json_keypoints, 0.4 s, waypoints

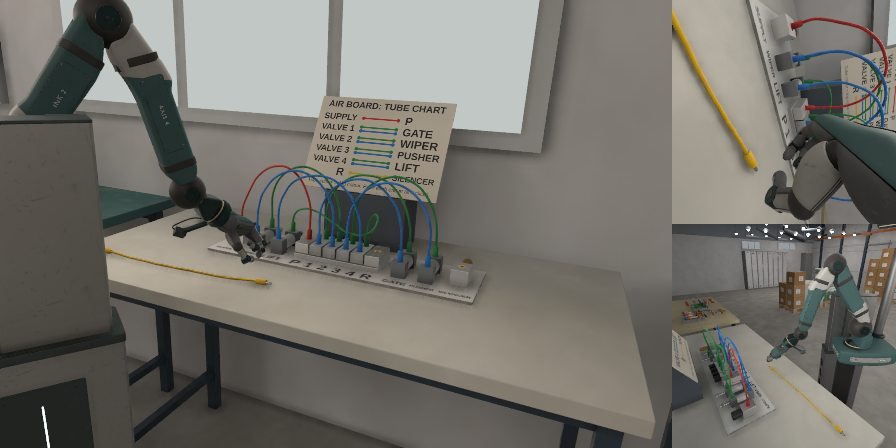R 58 -462 65, -45 -35 -82, 63 -78 0, 10, tips 17 29 106, 18 65 108, 6 44 74. Base. Camera -994 -33 502, 82 -50 -29, -51 -86 4
{"arm": {"points": [111.0, -419.8, 163.9, 48.2, -450.6, 65.2, 66.9, -473.9, 65.1], "thumb": [17.2, 29.3, 106.1], "index": [17.5, 64.6, 107.7], "middle": [6.5, 43.7, 74.1]}, "base": [0.0, 0.0, 0.000]}

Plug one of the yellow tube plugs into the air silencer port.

{"arm": {"points": [114.9, -417.9, 115.4, 48.7, -457.7, 22.4, 68.4, -479.7, 22.4], "index": [17.3, 65.0, 107.9], "middle": [6.5, 43.8, 74.2]}, "base": [0.0, 0.0, 0.001]}
